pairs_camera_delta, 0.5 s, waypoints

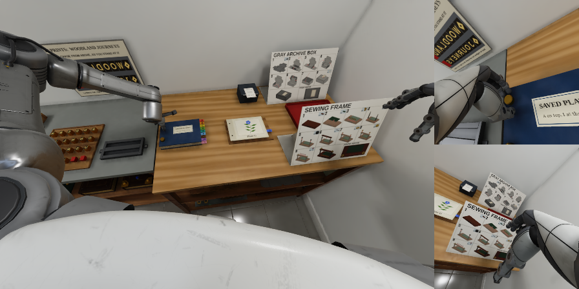R 529 -71 415, 0 54 84, 16 -83 53, 104, tips 9 -10 133, 25 112 135, 7 113 135, -11 113 131. L -306 -105 817, -1 54 84, 49 74 -47, 33, tips 15 -26 134, 25 -75 135, 7 -76 135, -11 -44 71. Base. Head 9 57. Camera 1566, 0 -54 -84

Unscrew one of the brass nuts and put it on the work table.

R: position x=+0 y=+0 z=+0 rotation rx=+0.0 ry=+0.0 rz=+0.0 | L: position x=+0 y=-1 z=+0 rotation rx=+0.5 ry=+1.6 rz=+1.6 thumb thumb_x=+0 thumb_y=+0 thumb_z=+0 index index_x=+0 index_y=+0 index_z=+0 middle middle_x=+0 middle_y=+0 middle_z=+0 ring ring_x=+0 ring_y=+0 ring_z=+0 | base forward=+0 left=+0 turn_left=+0.0
